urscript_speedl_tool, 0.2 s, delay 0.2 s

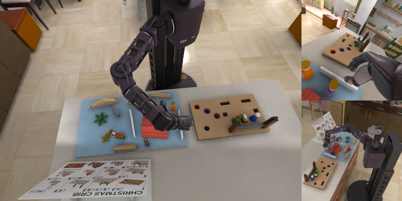R 98 754 293, 0 97 25, 100 -1 2, 20, tips 13 23 105, 20 55 105, 6 56 105, -8 34 55, -18 32 50. Base. Camera 1597, -6 87 48, 100 7 0

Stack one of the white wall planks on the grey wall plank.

speedl(in_tool([-0.008, -0.001, 0.031, 0.00, 0.00, 0.00]), a=5)
rq_move(192)
set_thumb([0.000, 0.000, 0.000])
set_index([0.000, 0.000, 0.000])
set_middle([0.000, 0.000, 0.000])
set_ring([0.000, 0.000, 0.000])
set_little([0.000, 0.000, 0.000])
set_base([0.000, 0.000, 0.00])
